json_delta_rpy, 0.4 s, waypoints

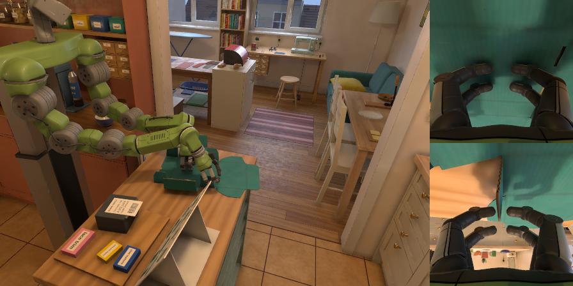R 748 -61 54, 50 4 -87, -8 100 0, 16, tips 19 -16 131, 18 16 131, -18 16 130, -18 -16 130. L 590 69 2, 7 -3 -100, -7 100 -4, 28, tips 18 22 130, 18 -22 130, -18 -22 130, -18 23 131. Base. Camera 883 -1008 808, -13 85 -51, 98 17 3

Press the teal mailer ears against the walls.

{"right": {"position": {"x": -0.1, "y": -0.1, "z": 0.1}, "grip": 0.04, "thumb": {"thumb_x": 0.0, "thumb_y": 4.4, "thumb_z": 0.0}, "index": {"index_x": 0.0, "index_y": -7.9, "index_z": 0.0}, "middle": {"middle_x": 0.0, "middle_y": -7.9, "middle_z": 0.0}, "ring": {"ring_x": 0.0, "ring_y": 8.0, "ring_z": 0.0}}, "left": {"position": {"x": -1.0, "y": -0.7, "z": -9.3}, "grip": 0.23, "thumb": {"thumb_x": 0.0, "thumb_y": 0.4, "thumb_z": 0.7}, "index": {"index_x": 0.0, "index_y": -0.3, "index_z": 0.1}, "middle": {"middle_x": 0.0, "middle_y": -0.6, "middle_z": 0.5}, "ring": {"ring_x": 0.0, "ring_y": 0.3, "ring_z": 0.1}}, "base": {"forward": 0.1, "left": 0.2, "turn_left": 0.0}}
